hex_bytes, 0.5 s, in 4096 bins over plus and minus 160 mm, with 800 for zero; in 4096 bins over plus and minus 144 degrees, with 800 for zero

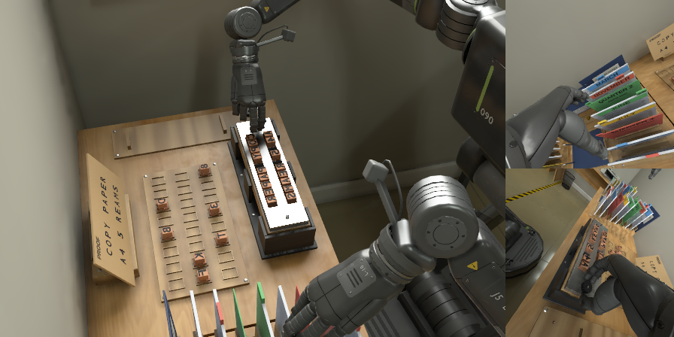R 10 921 965, 0 100 0, 13 0 -99, 30, tips 15 24 124, 24 69 126, 6 69 126, -10 40 65, -22 40 58. L 106 690 344, 0 100 0, 93 0 37, 96, tips 15 12 123, 21 -106 124, 4 -106 125, -13 -107 122, -28 -104 102. Base. Camera 1015, 0 75 66, 100 -1 0

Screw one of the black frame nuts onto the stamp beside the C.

7F28078018018014DBAEC80080080080080080080080080080080080E80B7FC80F7FF7F2807800800800000800800800800800800800800800800800800800800800800800800
